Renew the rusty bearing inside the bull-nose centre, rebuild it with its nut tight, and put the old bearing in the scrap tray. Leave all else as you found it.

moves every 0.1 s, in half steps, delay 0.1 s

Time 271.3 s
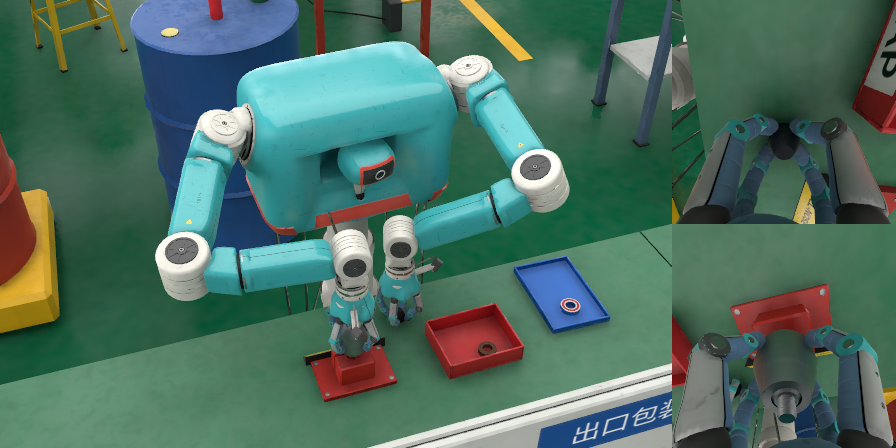C540 R499796523500600501425499566057t500466622i535500623m500537623r465500623e427743519 L523820562500600500594500466023t500517623i517500623m500481623r480500622e589738567

R500438502t500484500i515500500m500513500r486500499 L500442502e506460499
R500424502t500486501i512500501m500510501r488500500 L498426500t500475484i465500474m501535475r532500478e506450499
R498418502t500491501 L494420492500494500500t500472481i462500469m501538470r536500473e506446499
R492420498498502500500i503500500m500502500 L488420483500488500500t500470478i459500464m501541465r539500468
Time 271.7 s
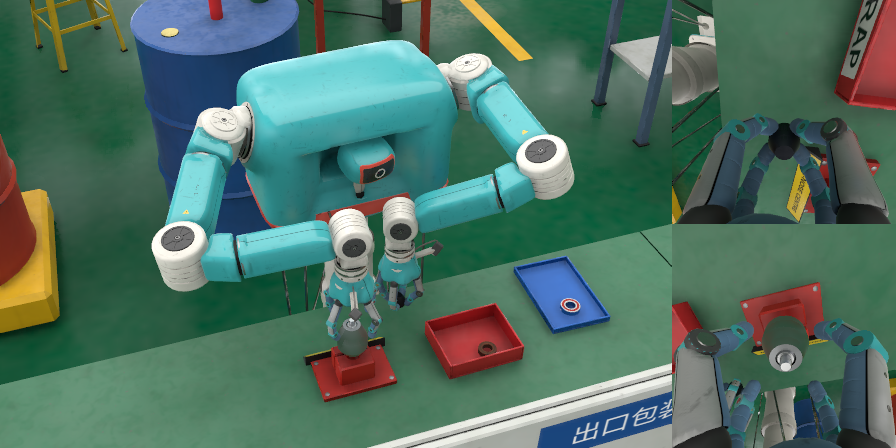C540 R499782523500600501425500566081t500452623i547500623m500547623r453500623e427736518 L523807561500600500594500466023t500517623i517500623m500481623r480500622e590730567

R475440482491510496500 L477418466500478500500t500468476i458500462m501542463r540500466
R456466467486518491500 L468418454500470500500m501542463
R441482460482522490500 L463420448500468500500t500469476m501542463
R435488454480524489500 L463424446500468500500
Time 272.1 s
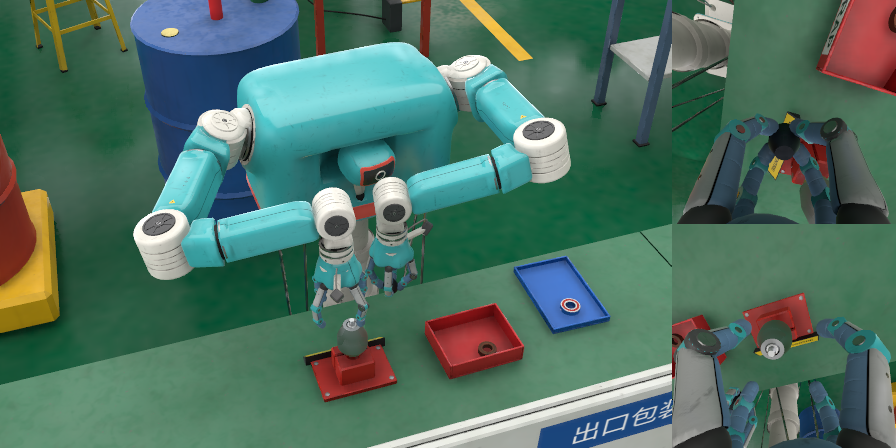C540 R492771518504600492432508572083t500451623i548500623m500548623r452500623e421730518 L517789553500600500599500484023t500517622i517500622m500481623r481500622e587720566

R435492452478526489500 L464434443500468500500
R437492453478526487500 L461446438500468500500
R436490455478526487500 L454464430500470500500m501542463
R435490452478526489500 L450480423500472500500m501542463
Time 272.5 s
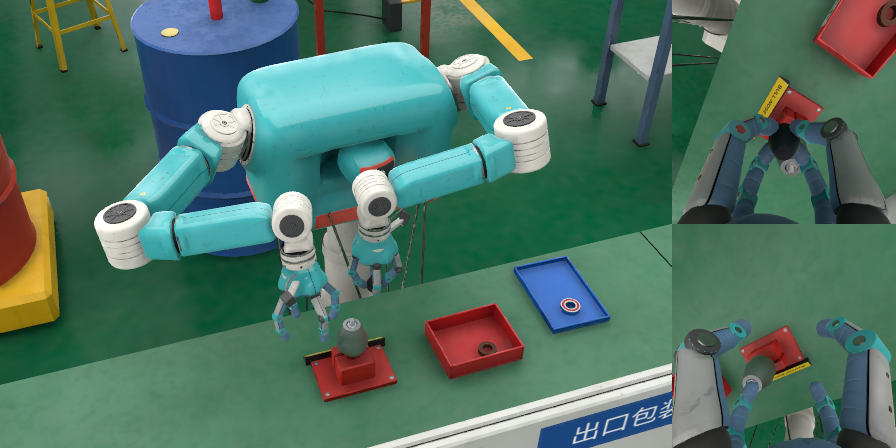C540 R477770507509596475449526582083t500451623i549500623m500548623r452500623e403728524 L509776539500600500600500509022t500517622i517500622m500481623r481500622e577713565

R435492452480526489500 L454498430498474502500m501542463
R436490455480526489500 L464508443498478502500m501542463
R436490455478526489500 L477516464498486500500t500469477m501542463
R437490453478526489500 L491520486m501542463
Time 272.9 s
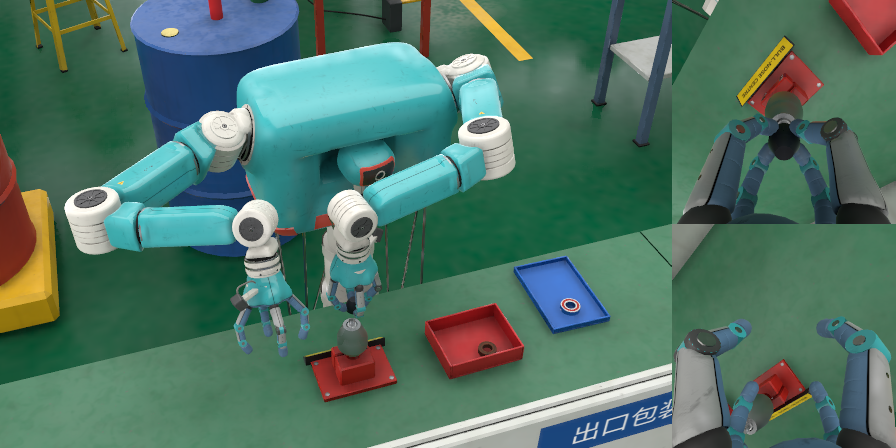C540 R463768496510590457468543584083t500451623i549500623m500548623r452500623e389726532 L499777525500600501597500526022t500517622i517500622m500481623r481500622e562715563

R437490453478526489500 L497514495m501542463
R437492453480526489500 Lm502542463
R440492456480526489500e463486535 Lm502542463
R445492461482522490500e475484529 Lm502542463
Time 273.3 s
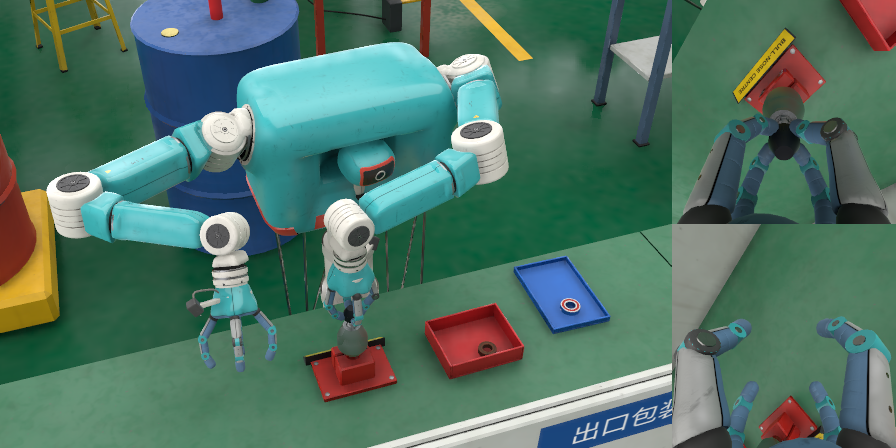C540 R449766485507581442489559580083t500451623i549500623m500548623r452500623e378724541 L499780524500600500596500527022t500517622i517500622m500481623r481500622e559718563

R460494470485516493500 Lm502542463
R474496480491512496500 Lm502542463
R486494491495506497500 Lm502542462
Lm502542462
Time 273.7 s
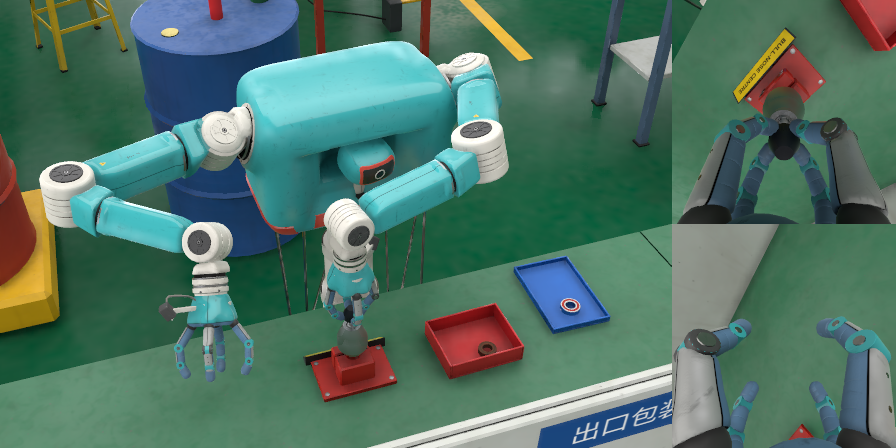C540 R440765479503575434501566575083t500451623i549500623m500548623r452500623e374722546 L499780524500600500596500527022t500517622i517500622m500481623r481500622e559717563

Lm502542462
Lm502542462r540500465
Lm502542462
Lt501469477m502542462
L499498504t501469477m502542462r540500466
Lt501469477m502542462
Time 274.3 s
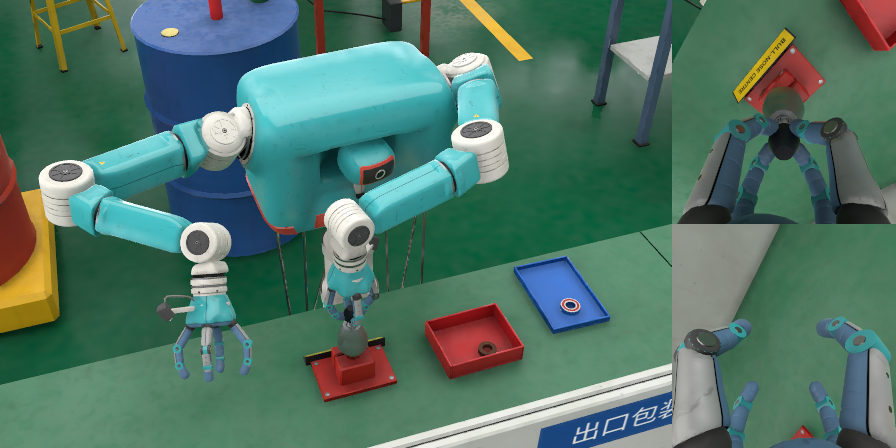C540 R440765479504575433501567575083t500451623i549500623m500548623r452500623e373722546 L499780524500600500596500527022t500517622i517500622m500481623r481500622e559717563

Lt501469477m502542462
Lt501469477m502542462
Lt501469477m502542462
Lt501469477m502542462
L500500502t501469477m502542462
L502508502t501469477m502542462
L501512504t501469477m502542462
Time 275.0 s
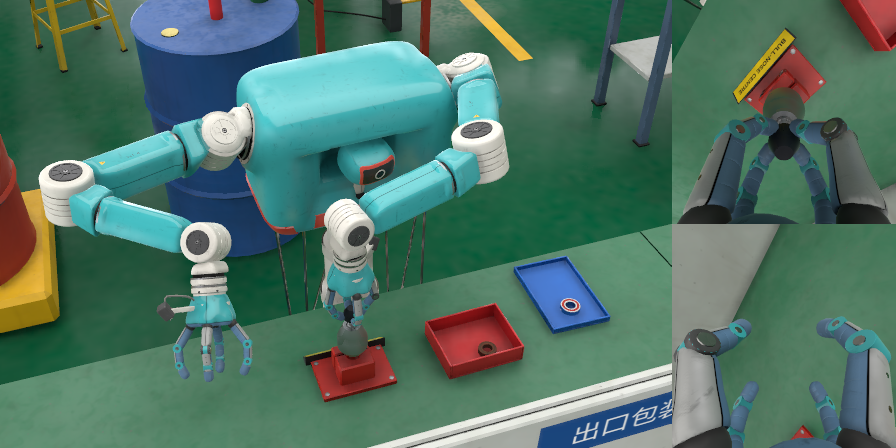C540 R440765479504575433501567575083t500451623i549500623m500548623r452500623e373722546 L499780524500600500596500527022t500517622i517500622m500481623r481500622e559717563

L500512502t501469477m502542462
L500510502500502500500t501469477m502542462
L500504502500506500500t501469477m502542462
L500500502500532500500t501469477m502542462
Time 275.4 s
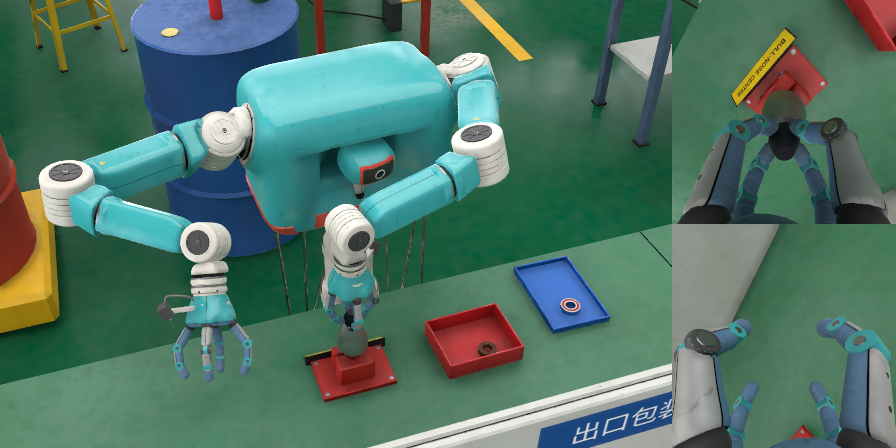C540 R440765479504575433501567575083t500451623i549500623m500548623r452500623e373722546 L499783524500600500597500526022t500517622i517500622m500481622r481500622e559719563

L500500500500574500500t501469477m502542462
L500500500500600500500t501469477m502542462
L500500500500610500500t501469477m502542462
L500500500500612500500t501469477m502542462
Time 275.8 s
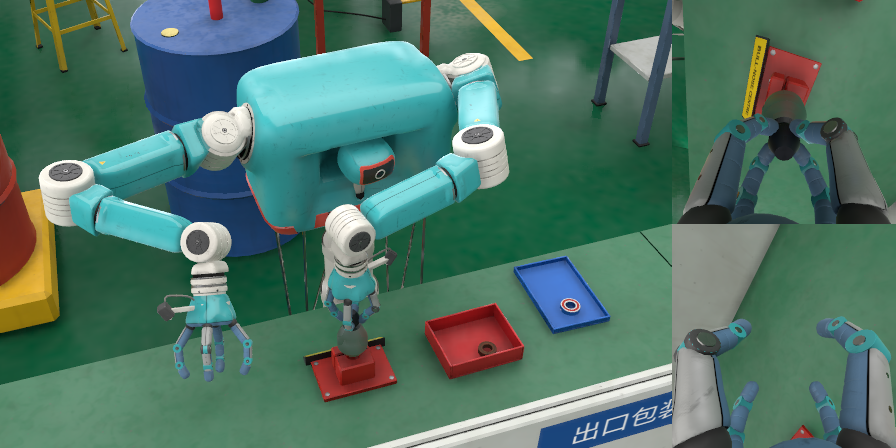C540 R440765479504575433501567575083t500451623i549500623m500548623r452500623e373722546 L499783524500600500595500470022t500517622i517500622m500481622r481500622e559720563

L500500500498612500500t501469477m502542462
L500500500498612500500t501469477m502542462
L500500500500612500500t501469477m502542462
L498500500500612500500t501469477m502542462
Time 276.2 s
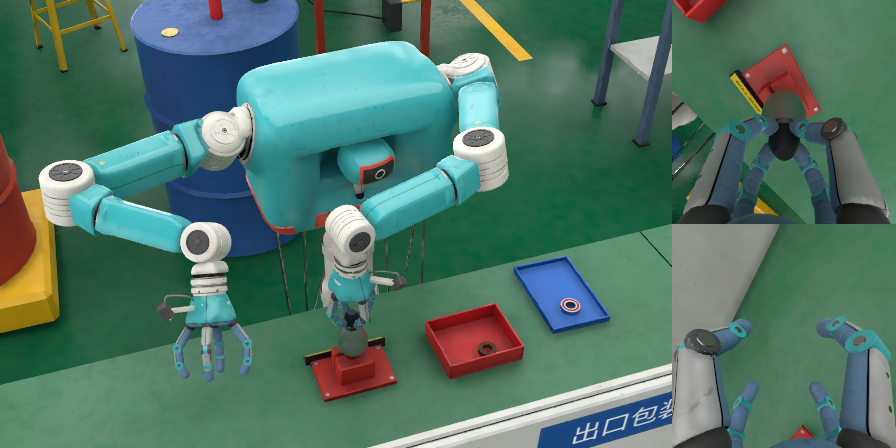C540 R440765479504575433501567575083t500451623i549500623m500548623r452500623e373722546 L499783524500600500541500409022t500517622i517500622m500481622r481500622e559721563

L498500502500612500500t501469477m502542462
L498500502500612500500t501469477m503542462
L498500502500610500500t501469477m503542462
L500500502500612502500t501469477m503542462
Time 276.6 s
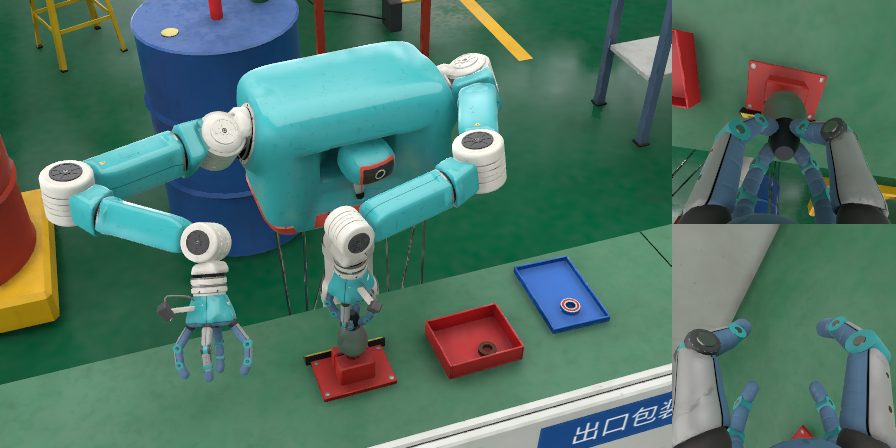C540 R440765479504575433501567575083t500451623i549500623m500548623r452500623e373722546 L499783523501600500460500408022t500517622i517500622m500481622r481500622e559722563

L500500502500612502500t501469477m503542462
L499500504500612500500t501469477m503542462
L499500504500612500500t501469477m503542462
L499500504500612500500t501469477m503542462r539499466
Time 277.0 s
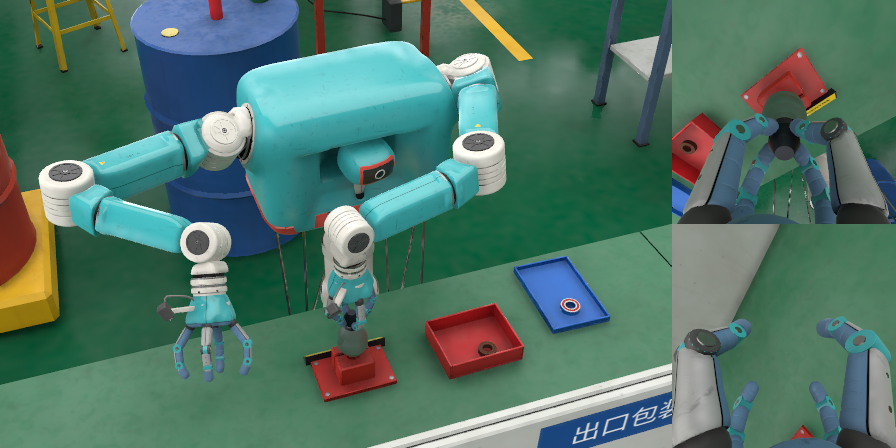C540 R440765479504575433501567575083t500451623i549500623m500548623r452500623e373722546 L498783523500600500405500468022t500517622i517500622m500481622r481500622e559723563

L499500504500610500500t501469477m503542462
L499500504500612500500t501469477m503542462
L499500504500612500500t501469477m503542462
L501500504500610500500t501469477m503542462
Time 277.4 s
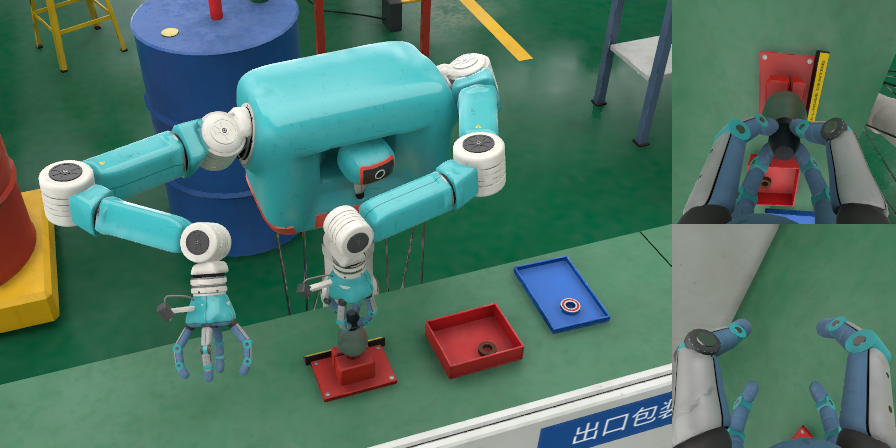C540 R440765479504575433501567575083t500451623i549500623m500548623r452500623e373722546 L498783524500600500413500549022t500517622i517500622m500481622r481500622e559724563

L501500504500610500500t501469477m503542462
L501500504500610500500t501469477m503542462
L501500504500612500500t501469478m503542462
L502500502500612498500t501469478m503542462
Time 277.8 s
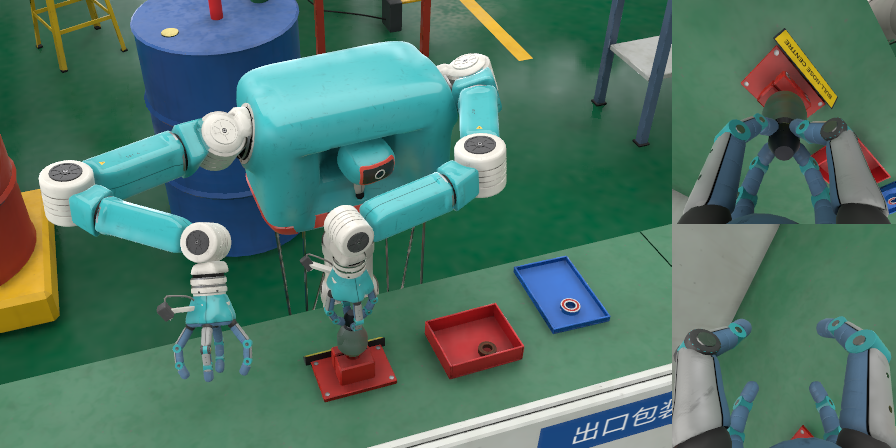C540 R440765479504575433501567575083t500451623i549500623m500548623r452500623e373722546 L498783524500600500477500597022t500517622i517500622m500481622r481500622e559725563

L502500502500610498500t501469478m503542462
L502500502500610500500t501469477i458499461m503542462
L502500502500612500500t501469477m503542462
L502500502500586500500t501469477m503542462
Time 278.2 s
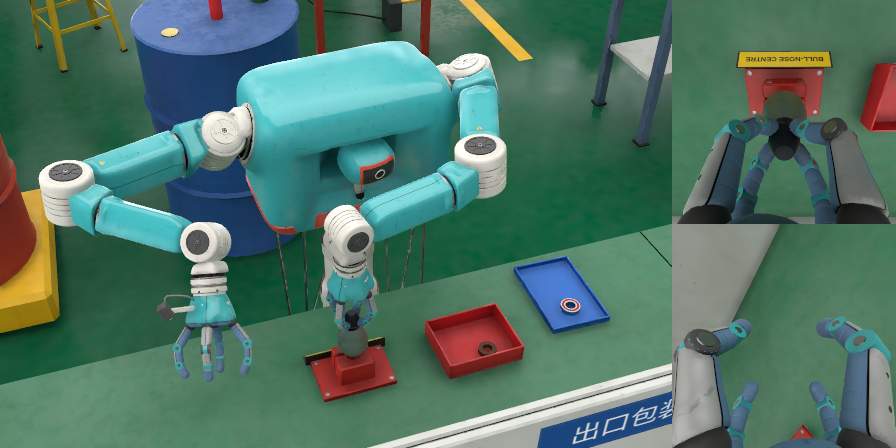C540 R440765479504575433501567575083t500451623i549500623m500548623r452500623e373722546 L498783524500600500557500582022t500517622i517500622m500481622r481500622e559725563

L502500502500542500500t501469477m503542462r539499467
L500500502500512500500t501469477m503542462
Lt501470478m503542462
Lt501469477m503542462
